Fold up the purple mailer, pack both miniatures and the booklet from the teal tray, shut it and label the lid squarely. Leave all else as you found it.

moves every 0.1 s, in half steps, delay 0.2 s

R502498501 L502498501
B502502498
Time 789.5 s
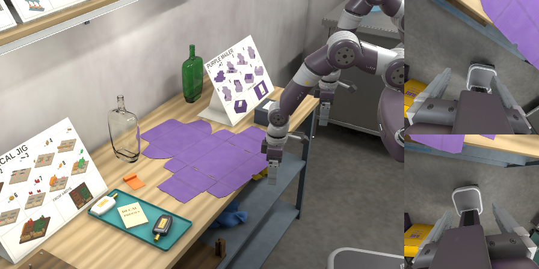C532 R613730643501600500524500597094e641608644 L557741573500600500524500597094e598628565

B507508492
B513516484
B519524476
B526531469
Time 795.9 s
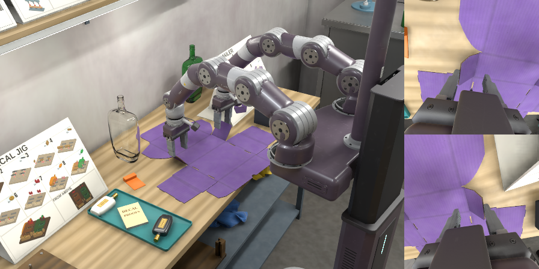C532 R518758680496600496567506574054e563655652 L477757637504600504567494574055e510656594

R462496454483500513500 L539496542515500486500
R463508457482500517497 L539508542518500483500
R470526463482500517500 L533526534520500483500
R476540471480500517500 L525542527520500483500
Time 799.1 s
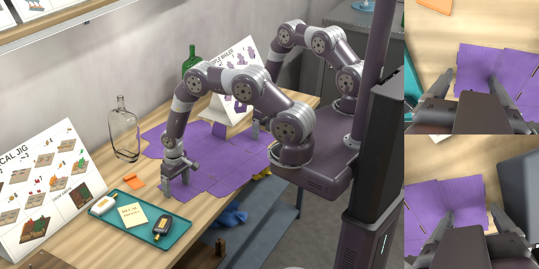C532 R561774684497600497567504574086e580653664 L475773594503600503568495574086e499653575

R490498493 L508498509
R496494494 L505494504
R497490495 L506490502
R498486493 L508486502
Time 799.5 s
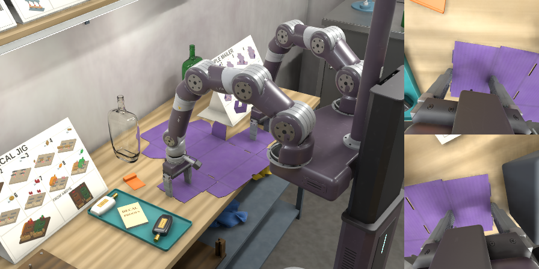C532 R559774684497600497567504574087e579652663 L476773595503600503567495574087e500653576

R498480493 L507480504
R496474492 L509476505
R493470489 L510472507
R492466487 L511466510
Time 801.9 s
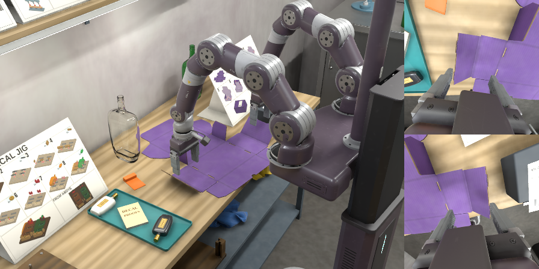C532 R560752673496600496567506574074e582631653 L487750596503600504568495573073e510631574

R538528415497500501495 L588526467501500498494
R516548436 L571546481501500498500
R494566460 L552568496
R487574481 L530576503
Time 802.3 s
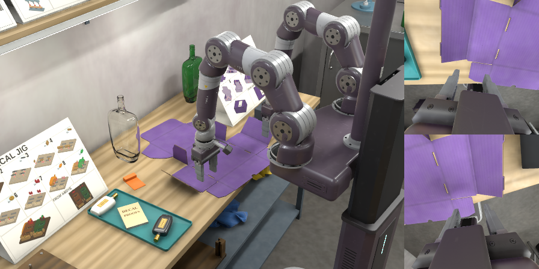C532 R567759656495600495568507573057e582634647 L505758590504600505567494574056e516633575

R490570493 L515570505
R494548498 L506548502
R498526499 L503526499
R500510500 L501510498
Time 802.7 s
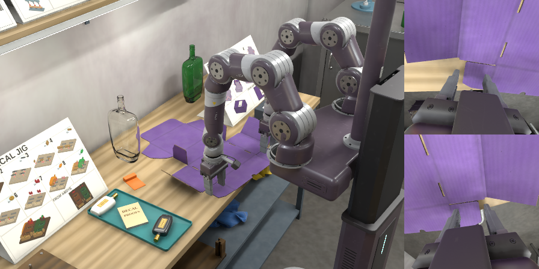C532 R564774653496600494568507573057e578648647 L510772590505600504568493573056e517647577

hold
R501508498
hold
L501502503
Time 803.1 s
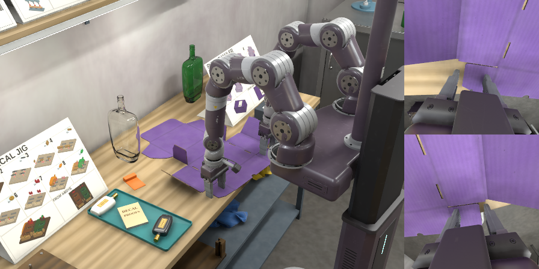C532 R564774653496600496568506574056e578648647 L510773590504600505568494573056e517648577

R496504492 L506500508
R492500487 L512500514
R490500486497500501497 L512498516503500499497
R490498493 L507498511
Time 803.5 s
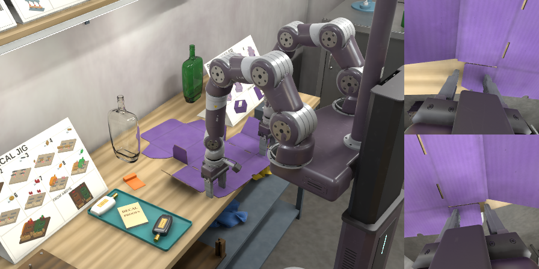C532 R564774652496600496567506574057e577648646 L511773592504600504567494574057e518648579

R493496496 L504496506
R495492496 L505492504
R496486494 L504486506
R496482494 L504482506
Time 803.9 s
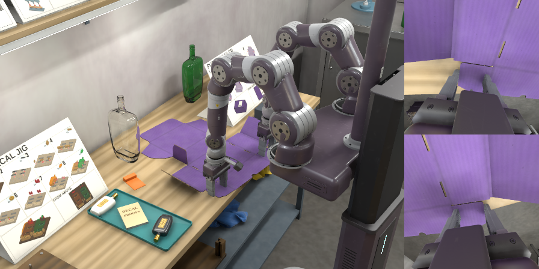C532 R563773651496600496567505574057e576648645 L511772593504600505567494574056e519647579

R494478492 L506478506
R492474491 L508474509
R489470488 L509470511
R486468485 L512470514
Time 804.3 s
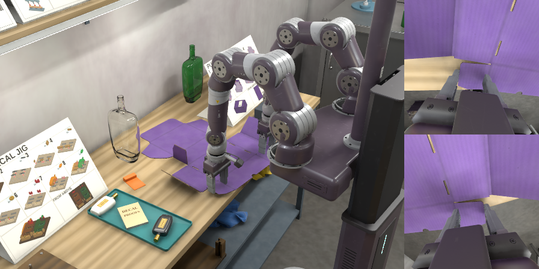C532 R563769651496600496567505574057e576643644 L512768593504600504567494574056e520643579

R481466481 L517468520
R476468478 L521466526
R471470472 L526470531
R467472466494500504500 L531474535
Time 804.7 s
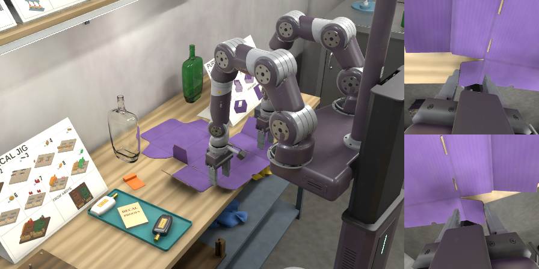C532 R560762648496600497567505574056e574636642 L515761596503600504567495574056e522636582

R462478461491500508500 L535478541506502494500
R459484457488500511496 L538484546512502489497e527494494
R457496457483500513500 L538496546516500484500
R459508457480500517500 L537508543519500481497
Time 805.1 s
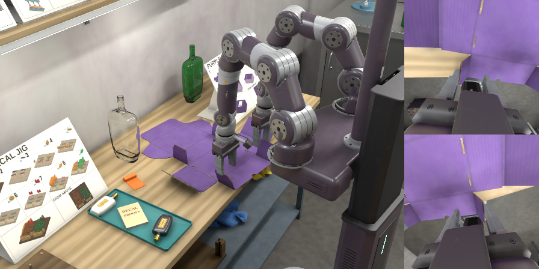C532 R553756640493600494567509573052e573631635 L522755603506600507567491573053e528631585

R465526466479500519500 L532526538521500480500
R473540474479500520500 L524542529521500481500
R480552483479500519500 L515554519518502483500
R484542491484500518500 L508542515518500485500
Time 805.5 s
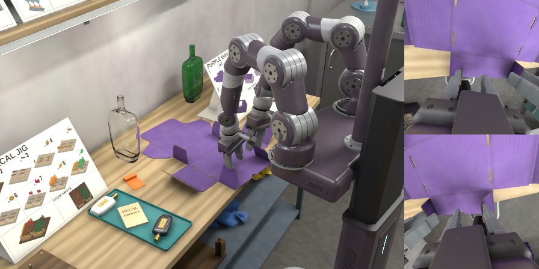C532 R546760632482596480565527571052e578640632 L529759611518596519565473571050e531639581

R494536494490500511500 L507536504514500490500
R499530496 L504532499
R501522498e491522510 L501522498
R506508502502500501500 L499508496499498502500
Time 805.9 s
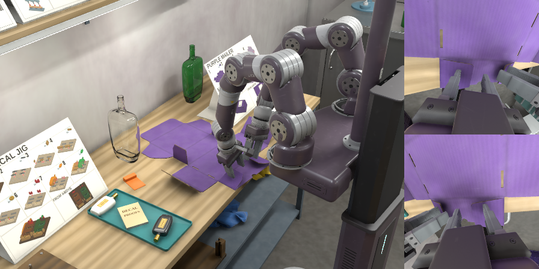C532 R544769631475593472563537568052e580650634 L530768613526593528563462568050e529649578

R519468506508500494500 L489466488491498508500
R535432509515500486506 L480428479483502513511
R537432514518496485500 L478430484481508519500
R534456519518490485500 L480454491478514522500
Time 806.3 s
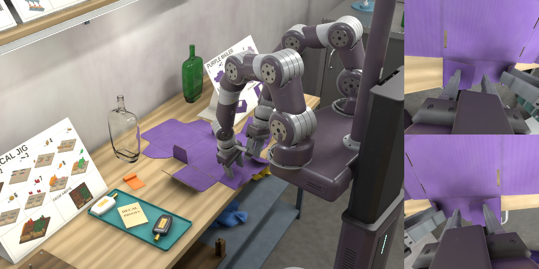C532 R549761633481596480564528571057e580641633 L527759611519596520566472570060e530641579

R530470524518488483500e487474502 L477468499478516522500e507458544
R531472527518488483500 L477470501478518522500
R529472522519482487509 L477474505483524522511
R523482514516472490500 L482486515489536513500
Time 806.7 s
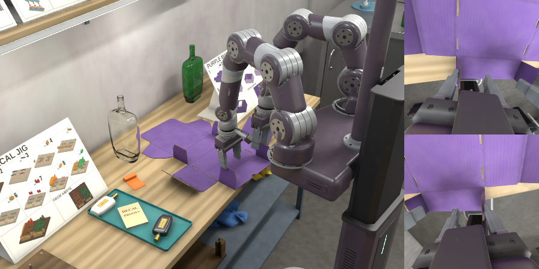C532 R555754637491599490561513578057e579631633 L523753610506600505576492565060e531630587

R515488511513464492500 L486494523496546505500
R515492511511460493508 L486496525499550502510
R512496508508446494500 L484498537500564500500
R508500502505424497509 L482504551500582500511
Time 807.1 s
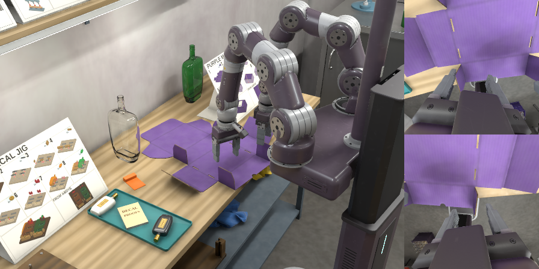C532 R559751641499600499534501594074e574626634 L519751615500600500595500531081e531629591

R504504501502410501500 L479506560500592500500
R500504500500408500509 L480508563500594500500
R501506498501408498500 L494520565507582498500
R501508498502408501500 L513536569517562493500
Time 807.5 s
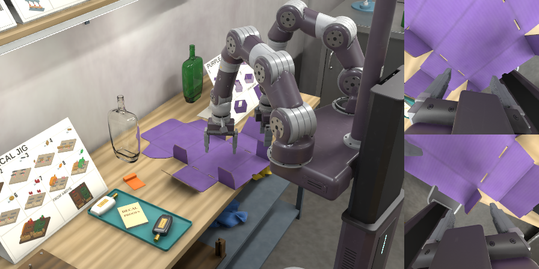C532 R559752641500600500468500595092e573626634 L514753629501600500593499464092e530635596

R501516498502424501500 L529550574525548487500
R499530497500450500500 L541560576528538484500
R499544496500472500500 L541560563526526483500
R497552497500488500500 L530550543524510485500
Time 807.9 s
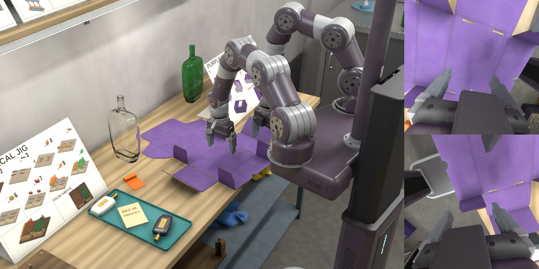C532 R559758641500600500427500568092e570630635 L522765645514598514575499434092e530648602

R499540496500496500500 L519538521516500488500
R501516496 L509526505508498494500
R501500498 L503516497
Re477498514 L504516495
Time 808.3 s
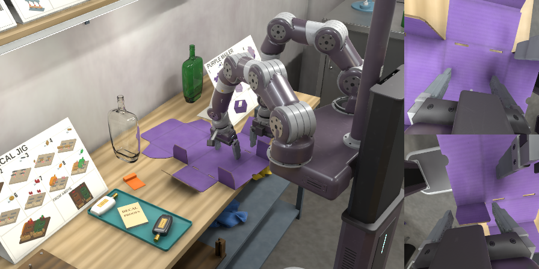C532 R559765641500600500424500565092e567638636 L525772650521595522573500432092e529659603

Re477498514 L504520495
Re477498514
Re477498514
Re477496512
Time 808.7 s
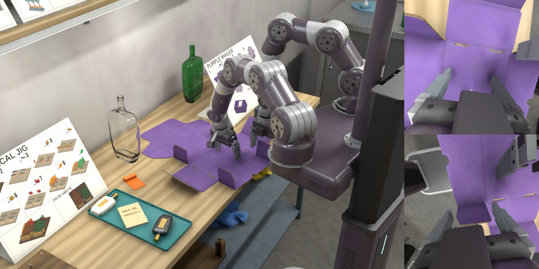C532 R559765641500600500424500565092e567638637 L525772650521595522573500432092e528659602

Re477496512
Re477496512
Re477496512
Re477496512
Re477494512
R500498500e477496512
Re477496512
Re477496512
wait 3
L504518495
hold
hold
R489496509
R478492516
R481486515
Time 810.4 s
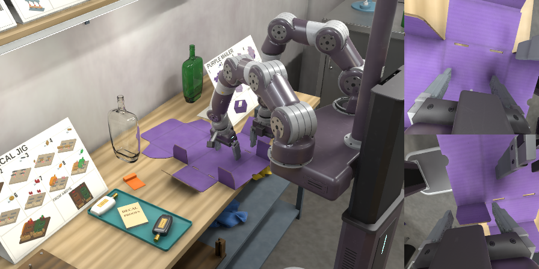C532 R558764641500600500424500565092e567637637 L525772650521595522573500432092e528659602

R483482513
R483480513
R481480515
R479480519
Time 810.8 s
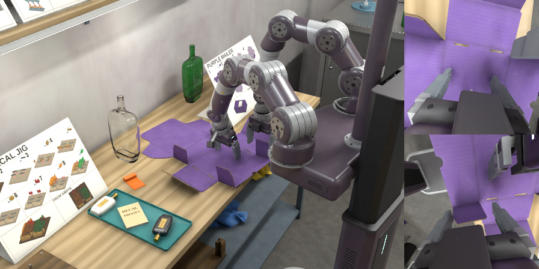C532 R555761644501600499424501565093e567635637 L525772650521595522573500432092e528659602

R477480520
R474482523
R473484525 L504518495500498500500
R470486528
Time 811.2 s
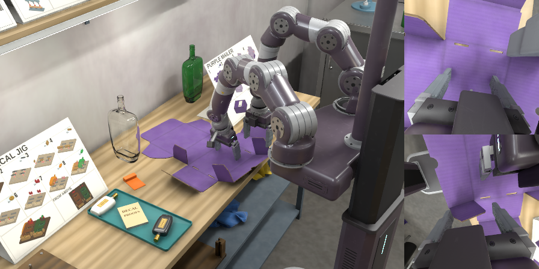C532 R551756647501600499424502565093e568632638 L525772650521595523573500432092e528659602

R467488529
R464490533
R464496533503500503497
R467502529
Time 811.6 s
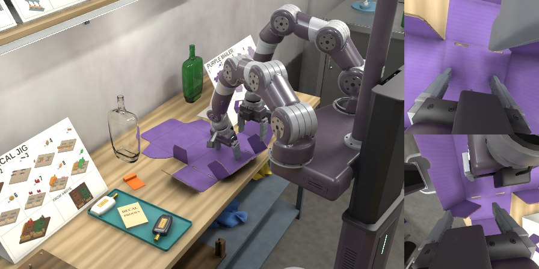C532 R544753653501600499424502565092e568631639 L525772650521595523573500432092e528659602

R471506524503500503488
R474512521
R479516519501500503488
R486518517501504503500
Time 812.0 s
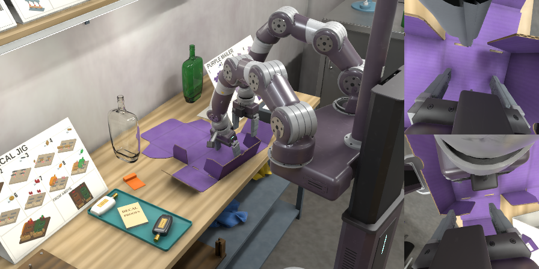C532 R539753658501600499424501565079e567634641 L525772650521595523573500432092e528659602

R493514510501506503493
R505496497501506503500
R513474485
R500462479
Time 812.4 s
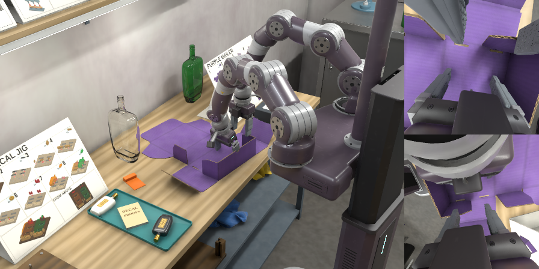C532 R538755660501600499426501568060e566636642 L525772650521595522573500432092e528659602

R486464477
R488478486
hold
hold
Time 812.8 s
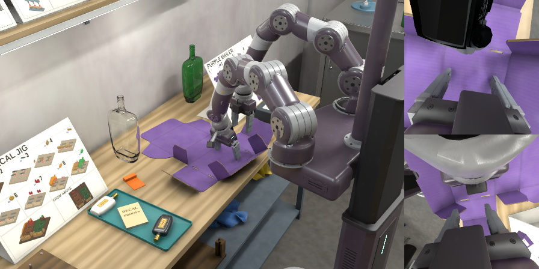C532 R537748655500600500427500568060e568630638 L525772650521595523573500432092e528659602

hold
hold
L489484488493498508500
L468454481485498514500
L437452492485498514500
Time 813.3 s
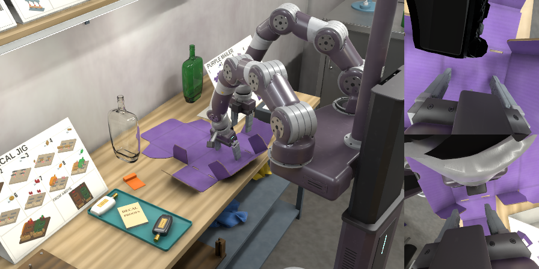C532 R537748656500600500427500568060e568630638 L524771649519596520573500432092e529658603

R499500491500500500515 L413474497485496514500
R474508471 L399488501485496514500
R448518452500498500521 L396492502485496514500
R437522442 L395492500484494516500
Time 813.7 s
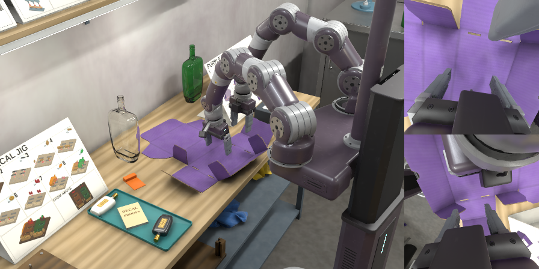C532 R534749653500600500427500568075e566631637 L507764649509599509574499433092e524655602

R439526441499500502505 L401492495487496515500
R444536444493500508500 L422494481493498510500
R449548448485500514500 L444498465
R456558452479500520500 L455498456499498504500
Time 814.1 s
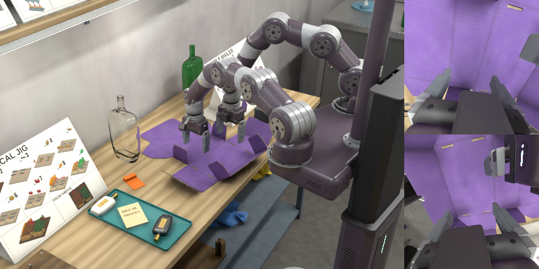C532 R522754643499600499426500568094e558639629 L488763648502600501575499434092e517664601

R460564456475500526500 L462498456
R467558464478500524500 L478498472
R475548473481500519500 L493498489
R488534486488500511500 L501498498
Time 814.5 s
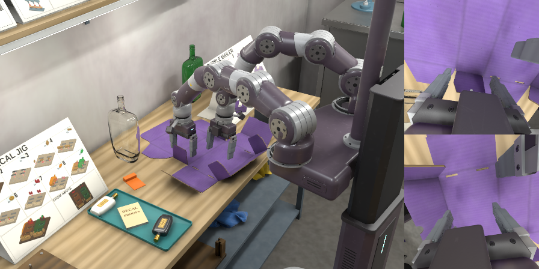C532 R513767632486598484426500568094e555652630 L478763640500600500576500435092e512662597

R497522497
R500516500
R499518502
hold
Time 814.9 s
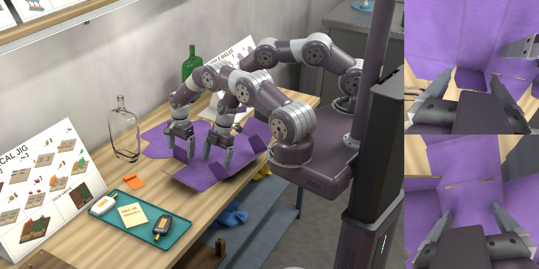C532 R510773630480595477426500568094e555658631 L478763639500600500576500435092e512662597

R499518502
hold
hold
L506500494
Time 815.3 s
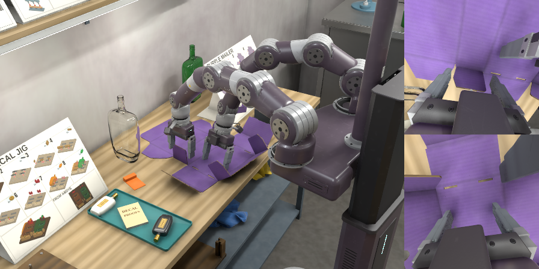C532 R510773630480595477426500568094e555658631 L478763639500600500576500435092e512663597

L511498485
L511492487
L511486487499500497500
L515482486
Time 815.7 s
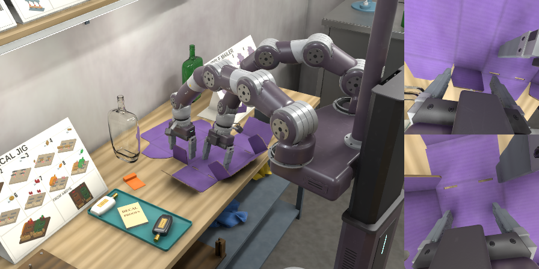C532 R510773630480595477426500568094e555658631 L480762637499600501576501435093e512659596

L518482485
L518482483
L521482481
L524484478
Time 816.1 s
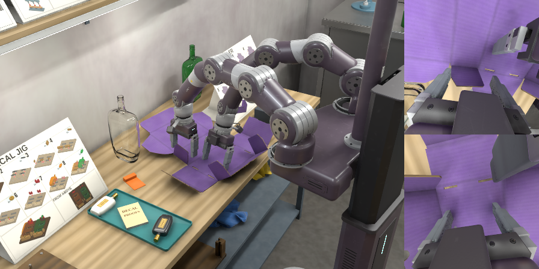C532 R510773630480595477426500568094e555658631 L482758635499600501576501435093e513653595

L526486477
L530486472
L533488469
L533494469
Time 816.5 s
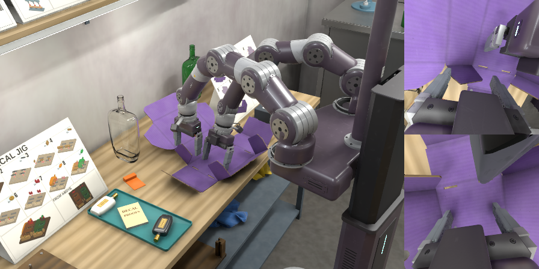C532 R510773630480595477426500568094e555658631 L487753631499600501576502435093e516645593

L530498472497500497492
L530504472
L528510473497500495487
L524514478
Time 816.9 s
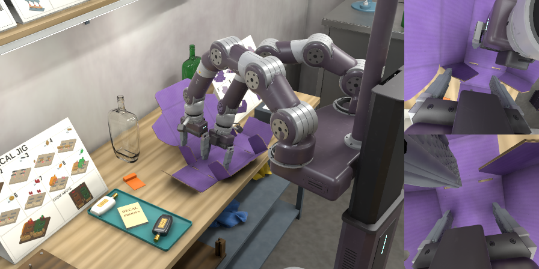C532 R510773630480595477426500568094e555658631 L492751626498600502576502435085e518639591

L516518484495500496480
L504520493495504496500
L492516504497508497480
L492520506
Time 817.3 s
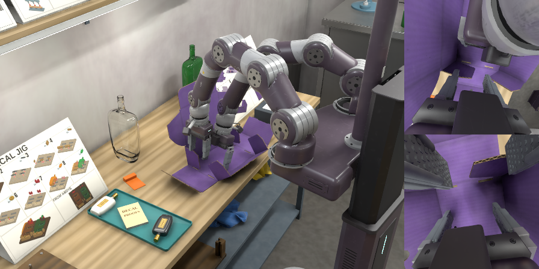C532 R510773630480595477426500568094e555659631 L496753622499600501575501434052e519638591

L497518503
hold
L497520501
hold
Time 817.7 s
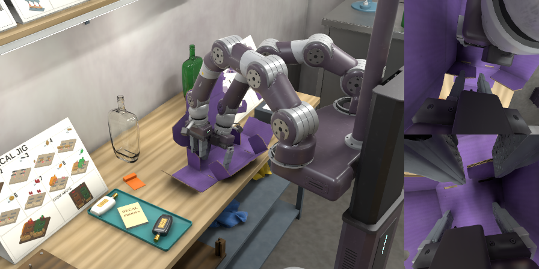C532 R510773630480595477426500568094e555659632 L495753623499600500573501432031e518640591

hold
R515486518511500491500
R533452534521500481500
R535426541526500479500
R543426537526500479500
